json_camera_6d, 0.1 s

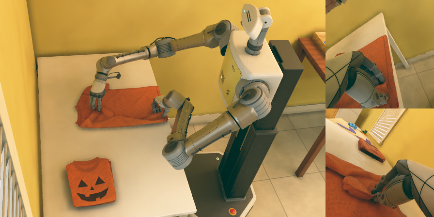R -343 -2 2092, -18 89 41, -13 39 -91, 0, tips 18 46 135, 27 56 136, 3 51 135, -11 50 131. L -7 23 2138, -11 70 71, 51 65 -56, 25, tips 15 -30 135, 25 -71 136, 6 -71 135, -12 -71 132. Base. Camera 2365, 12 -68 -72
{"right": {"position": [-0.343, -0.002, 2.092], "rotation": [0.975, 0.216, -0.049, -0.133, 0.392, -0.910], "gripper": 0.000, "thumb": [0.018, 0.046, 0.135], "index": [0.027, 0.056, 0.136], "middle": [0.003, 0.051, 0.135], "ring": [-0.011, 0.050, 0.131]}, "left": {"position": [-0.007, 0.023, 2.138], "rotation": [0.851, -0.301, 0.430, 0.514, 0.648, -0.563], "gripper": 0.025, "thumb": [0.015, -0.030, 0.135], "index": [0.025, -0.071, 0.136], "middle": [0.006, -0.071, 0.135], "ring": [-0.012, -0.071, 0.132]}, "base": [0.000, 0.000, 0.000]}

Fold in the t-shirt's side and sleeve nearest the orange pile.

{"right": {"position": [-0.343, -0.002, 2.091], "rotation": [0.975, 0.216, -0.050, -0.133, 0.392, -0.910], "gripper": 0.000, "thumb": [0.023, 0.083, 0.115], "index": [0.019, 0.031, 0.124], "middle": [0.006, 0.041, 0.129], "ring": [-0.011, 0.051, 0.132]}, "left": {"position": [-0.007, 0.023, 2.138], "rotation": [0.851, -0.301, 0.430, 0.514, 0.648, -0.563], "gripper": 0.015, "thumb": [0.016, -0.035, 0.134], "index": [0.025, -0.065, 0.136], "middle": [0.006, -0.066, 0.135], "ring": [-0.012, -0.065, 0.132]}, "base": [0.000, 0.000, 0.000]}
